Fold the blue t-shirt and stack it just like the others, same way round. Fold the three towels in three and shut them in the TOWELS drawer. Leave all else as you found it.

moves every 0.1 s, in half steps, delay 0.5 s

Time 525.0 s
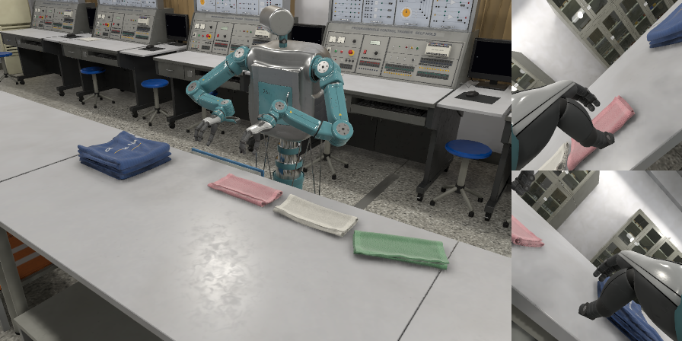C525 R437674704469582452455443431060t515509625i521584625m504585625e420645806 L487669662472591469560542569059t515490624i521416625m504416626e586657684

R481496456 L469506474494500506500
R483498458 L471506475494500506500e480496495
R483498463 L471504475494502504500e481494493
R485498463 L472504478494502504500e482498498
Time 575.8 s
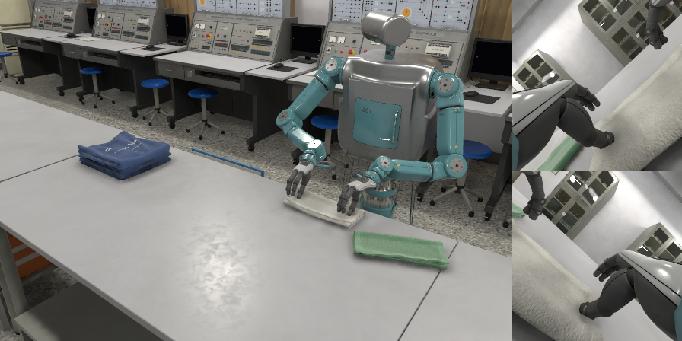C525 R536687606470582451456443431059t515510624i521584625m504584625e535655715 L577687576461582457555558561059t515490624i521416625m504416625e681668623

R511506517t500493500 L513506513
R510504514 L511506512
R507506511 L507506509
R506506508 L506506506
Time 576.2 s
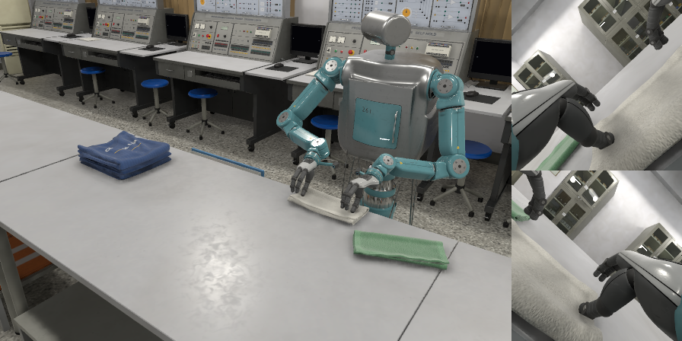C525 R540687611470582451456443431060t515510625i521584625m504584625e535657718 L581687580461582457555558561059t515490624i521416625m504416625e685670626

hold
Rt499493499
hold
hold
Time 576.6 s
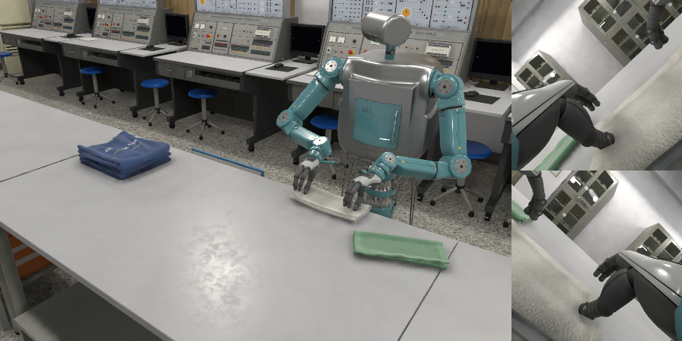C525 R542687613470582451456443431060t516509625i521584625m504584625e536657721 L583687583462582457555558561060t515491624i521416625m504416625e687670628

L503506503
R503504503t499494500 Lt499507500
R504504506 L505508504
R506504508 L506506506t499506500
R506506508 L506506506
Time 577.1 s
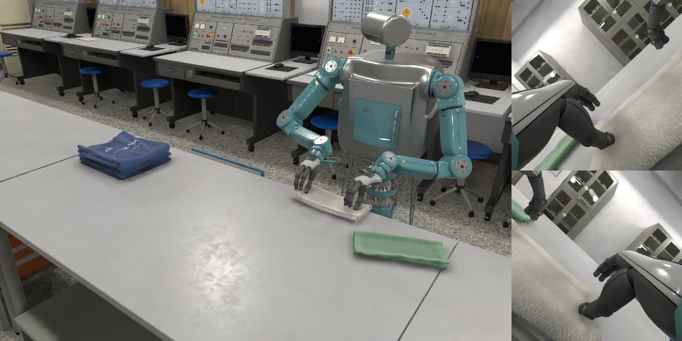C525 R543687614470582451456443431060t515509624i521584625m504584625e536657721 L583686583461582457555558561060t515491624i521416625m504416625e687670628

R504506506t499495500 L505506504
R503504503 L505506504t500507500
hold
hold
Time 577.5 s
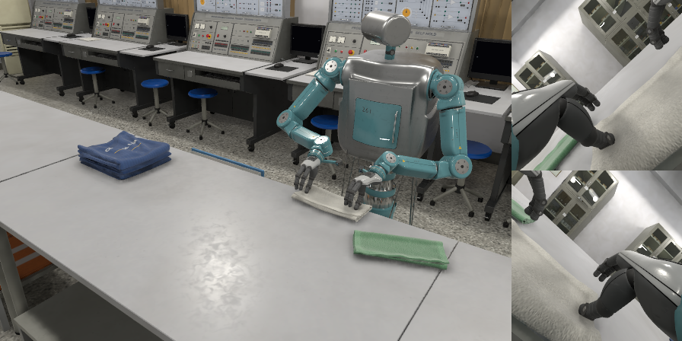C525 R543687615470582451456443431061t515508624i521584625m504584625e536658722 L583687584461582457555558561060t515491625i521416625m504416625e688670629

hold
R500498500t500490499i500505500m500505500 L501500498t500512499i500495500m500495500
R498490499t500489499 L501492498t500513498
R496484499t500489499 L501486498t500513498
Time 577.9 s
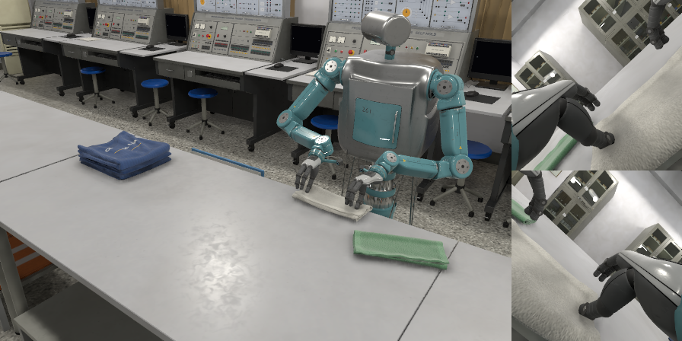C525 R544686616470582451456443431061t515509624i521584625m504584625e536658722 L584686585461582457555558561060t515491625i521416625m504416625e689671629

R496482499499500502500 L500484500500500500500
R500480500 L502480501499500502500
R503480503497498503500t499500500 L503480503497500503500t499501500
R509478511494500504500t500505501 L509480511494500504500t499495501
R516480522490500505500t500507501 L516480522491500507500t500492501
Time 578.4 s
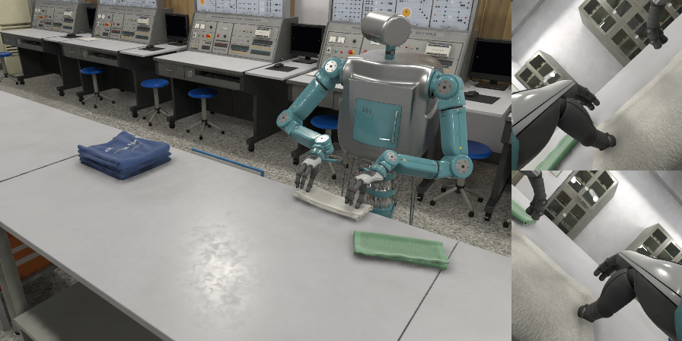C525 R544685616470582451456443430071t515502624i521588625m504588625e535657722 L584685585462582457555557561071t516498624i521412625m504412625e689670628

R522482533487500506500 L525482532490500509500
R529488540487500508500e506508532 L529486538490500509500e538506532
R532498543486500510500e510512533 L532498541488498511500t500498500e541506540
R532510543486500510500e515516537 L532510543485498512500
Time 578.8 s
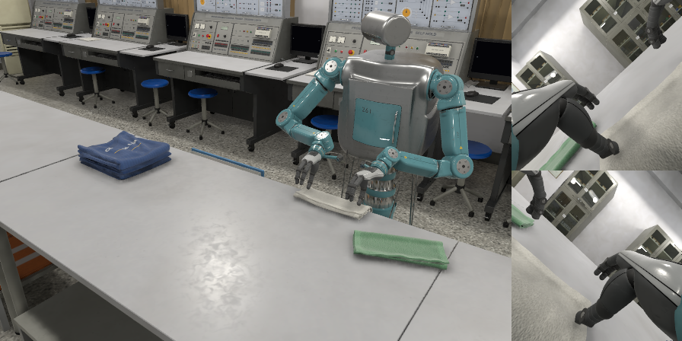C525 R544681616469581450458441431076t515498624i521589625m504589625e535657723 L585681586461581456554559560078t515504623i521411625m504411625e690670629

R532520543486500510500e521518537 L532518543485500512500
R528524541483500511500e522516535 L531524540485500512500
R521528531484500509500e521514526 L524528529485500512500
R514530520484500509500e518512517 L514530520487500513500
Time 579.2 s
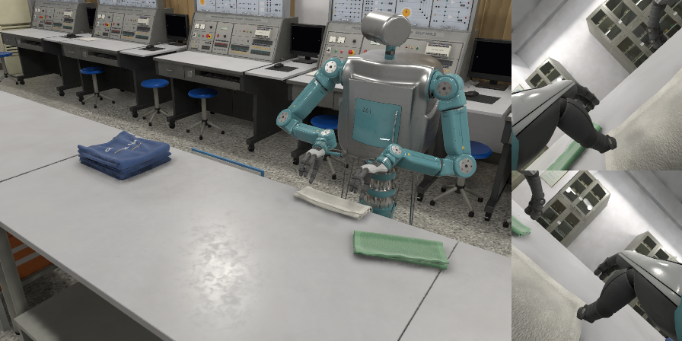C525 R550677624464573442462432438070t515504625i521589625m504589625e536659729 L591677593455574450549568555071t515497624i521411625m504411625e697672636

R507530509487500508500 L507530509488500511500
R504530506487500508500 L504530506489500509500
R502528505489500507500 L502528505490500509500
R502526505492500506500 L503526503491500507500e497500503
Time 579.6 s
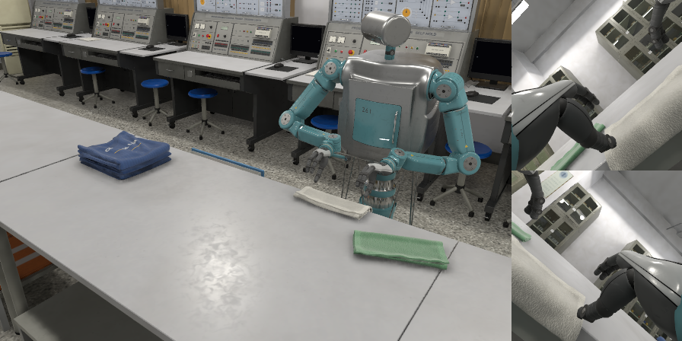C525 R556682632459563434467423446070t515504625i521589625m504589625e541663737 L597682601449563442542577547070t515496624i521411625m504411625e705672647

R501524503492500506500 L502522501492500506500
R502520501492500506500 L501520503494500506500
R500518500494500504500 L500518500496500507500
R500516500495500502500 L500516500496500505500
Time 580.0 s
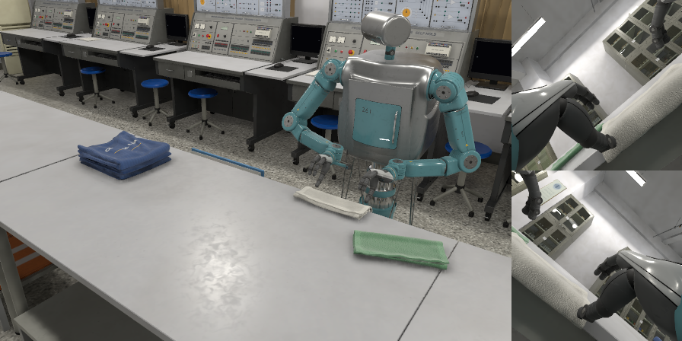C525 R557687634455554428472416454070t515504625i521589625m504589625e544665738 L598688603444555437536584541070t515496624i521411625m504411625e706672649

L500510500
hold
R500500500
hold
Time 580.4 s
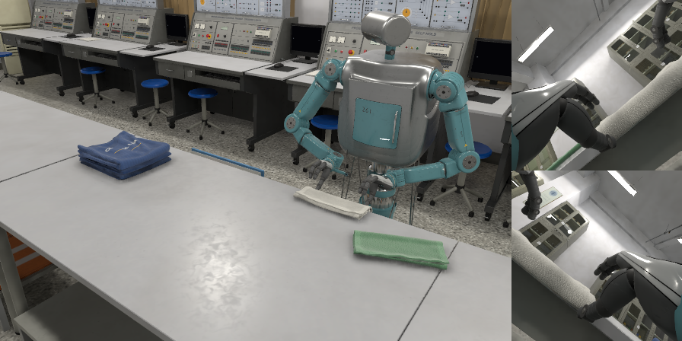C525 R557691634454548426475413458070t515504625i521589625m504589625e546666737 L598691603442549435533587537070t515496624i521411625m504411625e705672649

R500502500
R498504499 L498504499
R498508499 L498508499
R499510497 L497508497498500499500
R498510495 L497508497
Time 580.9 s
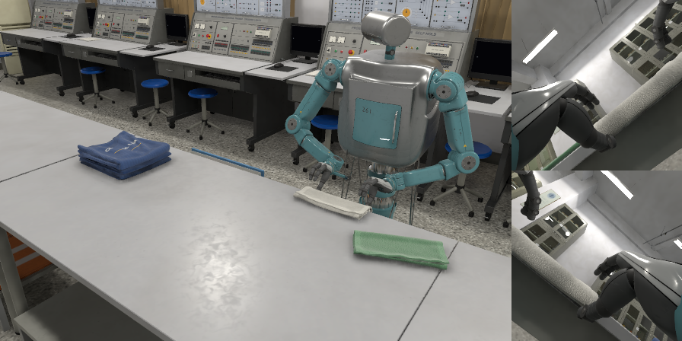C525 R557693634453547425476412460070t515504625i521589625m504589625e547666737 L598693603441547434531588536070t515496624i521411625m504411625e704672648

R496508494 L496508494
R496508494 L496508494
R494506492 L493506491
R493504489 L491506489
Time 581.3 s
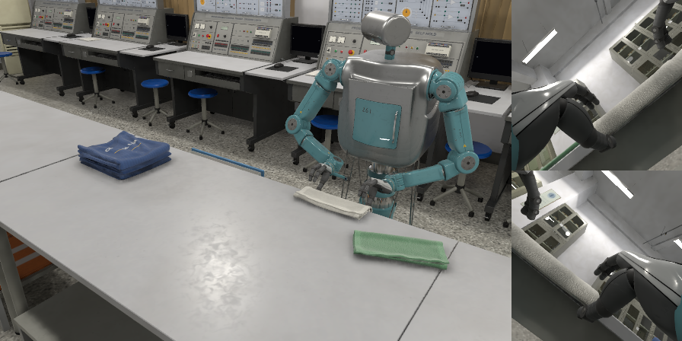C525 R557694634453547425476412460070t515504625i521589625m504589625e547667736 L598694603441547434531588535070t515496624i521411625m504411625e704673648

R488504485 L488504485
R487504483 L487502483
R486502480 L486502480
R484500480 L486500478
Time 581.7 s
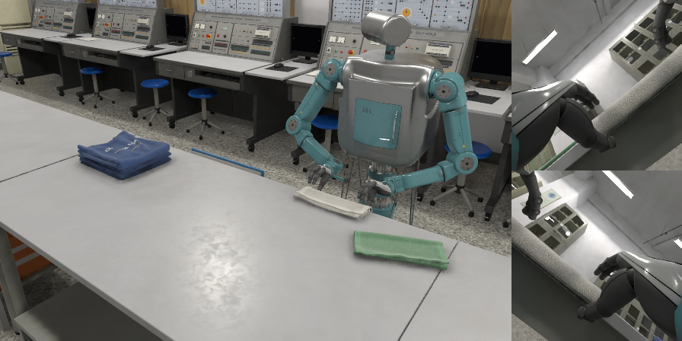C525 R555696632453547425476412460070t515504625i521589625m504589625e547667735 L596696601441547434531588535070t515496624i521411625m504411625e702673647

R484498480 L486498480
R486496480 L487496483
R493490489 L493488491
R499482497 L499482497
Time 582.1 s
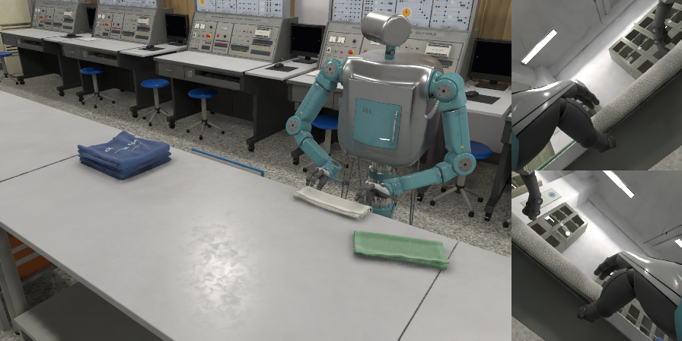C525 R553697629453547425476412460070t515504625i521589625m504589625e547667732 L594696598441547434531588535070t515496624i521411625m504411625e699673645

R501478503 L503478503
R503478503 L503480503
R502480505 L502482505
R504484506e490494505 L504482506
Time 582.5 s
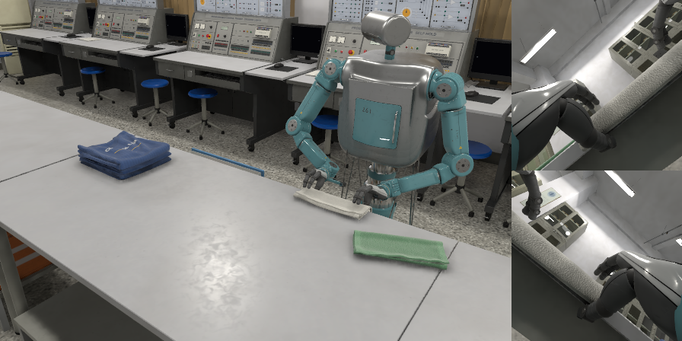C525 R550695625453547425476412460070t515504625i521589625m504589625e547666730 L591695594441547434531588535070t515496624i521411625m504411625e697674643

R504486506 L504486506
R503486503 L503488503
R503490503 L503490503
R501492503 L503490503
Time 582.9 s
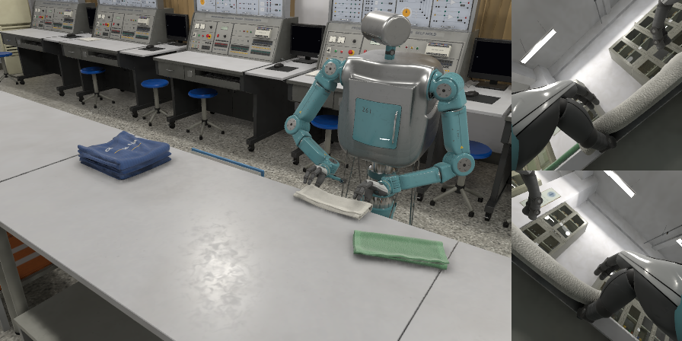C525 R551691626453547425476412460070t515504625i521589625m504589625e545666732 L592690595441547434532588535070t515496624i521411625m504411625e698674644

R501492503 L501492503
R501492503 L499492502
hold
hold
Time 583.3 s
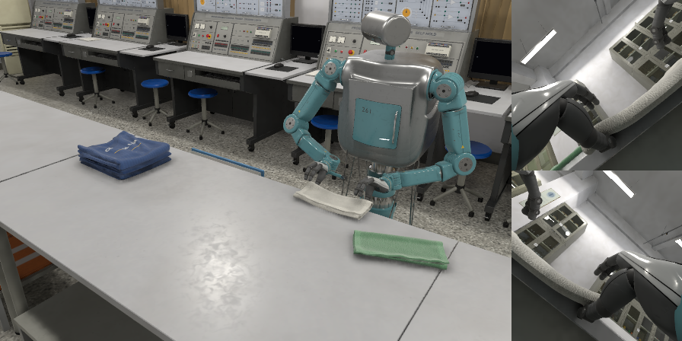C525 R552688627453547425476412460070t515504625i521589625m504589625e544665732 L593688596441547434532588535070t515496624i521411625m504411625e700673645

hold
R502502501t500504500i500494500m500495500 L502502501t500494500i500505500m500505500
R501504503 L503504503
R501506503t500504500i500494500m500495500 L503506503t500494500i500505500m500505500
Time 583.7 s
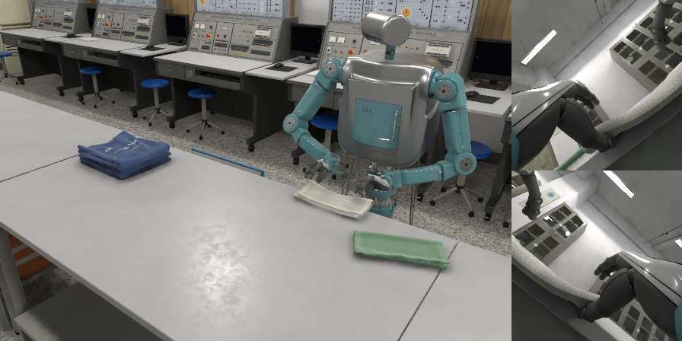C525 R552687627453547425476412460070t515504625i521589625m504589625e544665733 L593687596441547434532588535070t515496624i521411625m504411625e700673646

R501506503t500504500i500494500m500495500 L501506503t500495500i500505500m500505500
R501506503t500504500i500495500m500495500 L501506503t500495500i500505500m500505500
R503506503t500504500i500495500m500495500 L501506503t500495500i500505500m500505500
R503506503t500504500i500495500m500495500 L501506503t500496500i500505500m500505500
R501506503t500504500i500495500m500495500 L502506501t500496500i500505500m500505500
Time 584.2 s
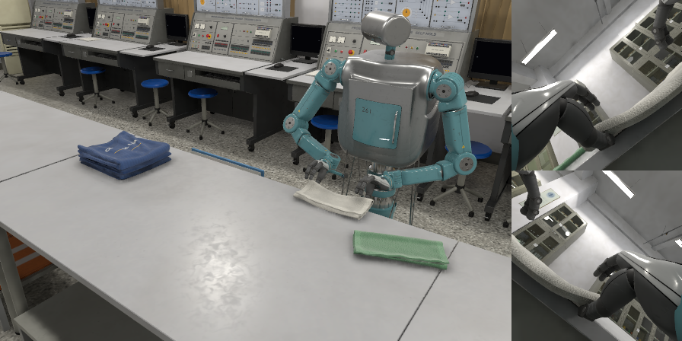C525 R552687627453547425476412460062t515507625i521583625m504585625e544665733 L593687597441547434531588535060t515491624i521416625m504416625e701673646

R501506503t500504500i500495500m500495500 L502504501t500496500i500505500m500505500
R501506503t500504500i500496500m500495500 L503504503t500496500i500505500m500505500
R501506503t500505500i500496500m500495500 L503506503t500496500i500505500m500505500
R501506503t500505500i500496500m500495500 L501506503t500496500i500505500m500505500
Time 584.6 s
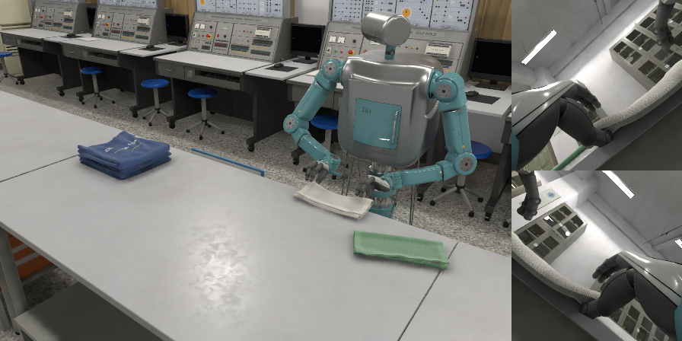C525 R553689628453547425476412460050t515512625i521576625m504578625e545665733 L594689597441547434531588535048t515485624i521422625m504422625e701673646

R503506503t500505500i500496500m500495500 L502506501t500496500i500505500m500505500
R503506503t500505500i500496500m500495500 L502506501t500496500i500505500m500505500
R501504503t500505500i500496500m500495500 L501506503t500496500i500505500m500505500
R501504503t500505500i500496500m500495500 L501504503t500496500i500505500m500505500
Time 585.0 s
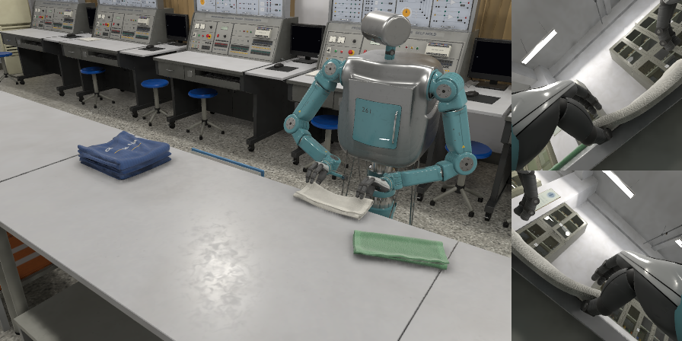C525 R553690629453547425476412460041t515516625i521572625m504572625e545665734 L594690598441547434531588535039t515481624i521428625m504428625e701673646

R501506503t500505500i500496500m500495500 L501504503t500496500i500505500m500505500
R501506503t500506500i500496500m500495500 L503506503t500496500i500505500m500505500
R501504503t500506500i500496500m500495500 L503506503t500496500i500505500m500505500
R501504503t500506500i500495500m500495500 L502506501t500496500i500505500m500505500
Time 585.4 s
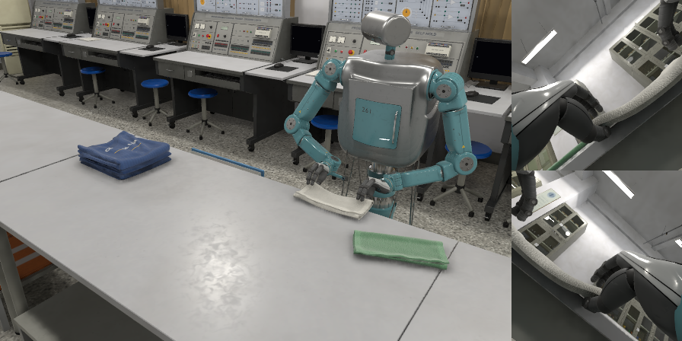C525 R553691629453547425476412460030t515522625i521567625m504566625e545666734 L595691598441547434531588535028t515477624i521434625m504434625e701673646

R501506503t500505500i500495500m500495500 L502506501t500495500i500506500m500505500
R502506501t500506500i500495500m500495500 L501504503t499495500i500506500m500505500
Rt500506500i500495500m500495500 L501502503t499495500i500506500m500505500
Rt500506500i500495500m500494500 Lt500495500i500507499m500505500
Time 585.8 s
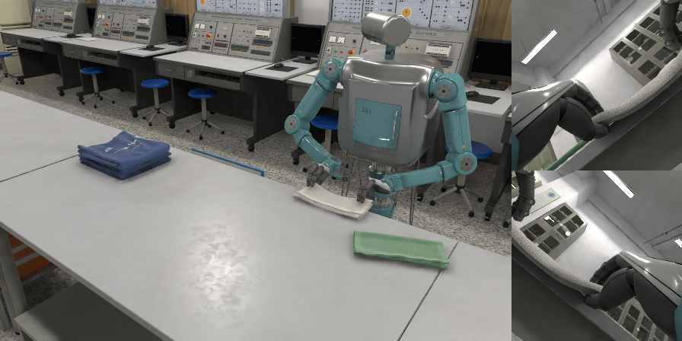C525 R554692630453547425476412460016t515529625i521561625m504560625e546666734 L595692599441547434531588535016t516472624i521441626m505441625e701673646

Rt500507499i500494499m500493499 Lt500494500i500507499m500506500
Rt500504499i500493499m500492499 Lt500492499i500507498m500506499
Ri500493499m500496498 Lt500495499i499505499
Ri499492499 Lt501481494i498512495m500507496
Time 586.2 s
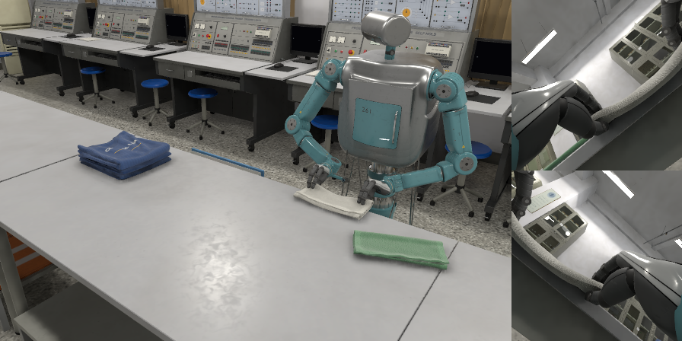C525 R554693630453547425476412460008t515533625i521557626m504556626e546666734 L595693599441547434531588535008t515469625i521446626m504445626e701673646

Rt500512497m501494497 Lt503468488i497520491m500511494
Rt502526491i498487494m501489495 Lt505460481i497527486m501514491
Rt504537484i498479490m501485493 Lm501514492
Rt505540481i497476488m501484492
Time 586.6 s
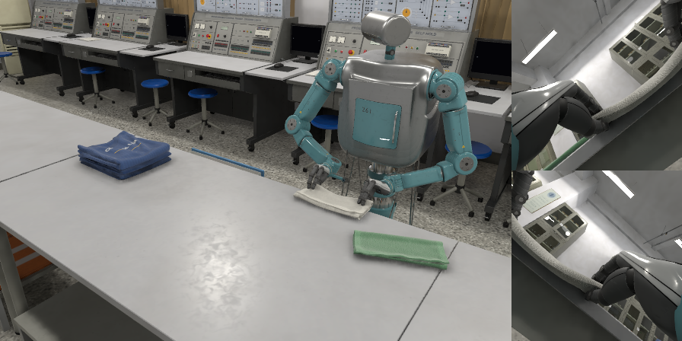C525 R554693630453547425476412460007t515531626i522553626m504553627e546666734 L595693599441547434531588535006t515469626i522448626m504448627e701673646

hold
Ri498476487
R499502502t505539481m502484491
hold
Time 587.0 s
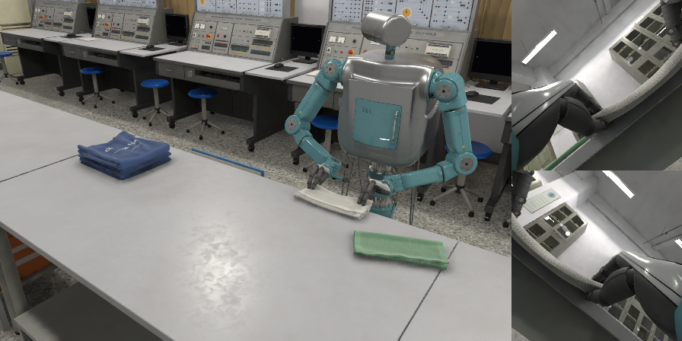C525 R554693630453547425476412460004t515534625i521552626m504552627e546666734 L595693599441547434531588535003t515467625i521449626m504449626e701673646

R500500500501500498500
R498494499503500497500 L499494497503500497500
R499486497508500496500 L499488497506500494500
R497480497511500493500 L499482497509500493500
R497478497511500491500 L497476497510500491500
R495474496513500492500i497476488 L498472495512500489500
